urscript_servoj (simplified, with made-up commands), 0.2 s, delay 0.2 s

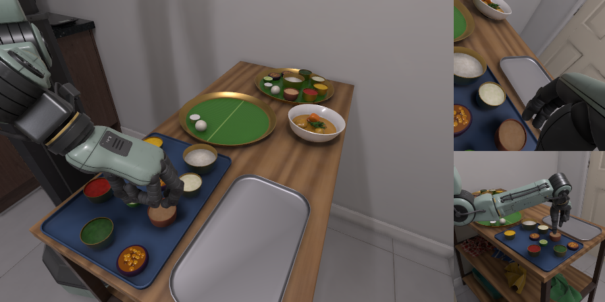R joints 17 9 96 31 -84 -55, 584 -34 88, 0 1 -100, 76 65 1, 52, tips 20 20 149, 31 92 150, 8 92 150, -13 48 80. Torso joints 802. Base. Camera 874 -172 456, -46 60 -65, 77 63 4
servoj([0.2998, 0.1619, 1.6810, 0.5456, -1.4726, -0.9567])
rq_move(139)
set_thumb([0.020, 0.020, 0.149])
set_index([0.031, 0.092, 0.150])
set_middle([0.008, 0.092, 0.150])
set_ring([-0.013, 0.048, 0.080])
set_torso([0.802])
set_base([0.000, 0.000, 0.0000])

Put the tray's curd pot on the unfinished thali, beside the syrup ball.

servoj([0.3138, 0.1774, 1.6553, 0.5444, -1.4677, -0.9733])
set_base([0.000, 0.000, 0.0005])
